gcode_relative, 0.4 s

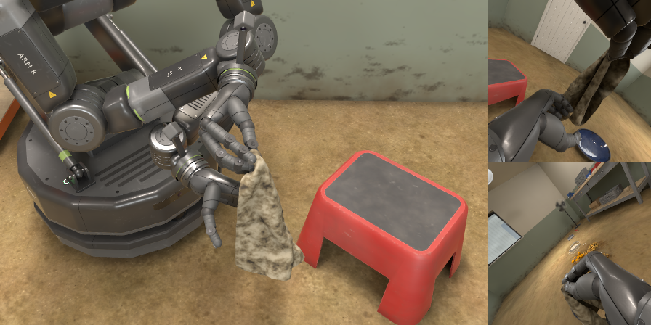R 587 -59 604, 96 -17 -21, -17 -98 0, 0, tips 14 43 125, 22 50 126, 6 50 126, -12 47 122, -28 49 109. L 570 -86 419, 76 -56 -33, -59 -81 0, 40, tips 15 -19 124, 21 -74 125, 4 -74 125, -13 -75 122, -28 -77 109. Camera 967 -396 1103, -54 46 -71, 67 74 -3

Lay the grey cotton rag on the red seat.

T2 G91 G1 X6.2 Y0.0 Z10.4 A-3.5 B-5.2 C3.7 S39.9
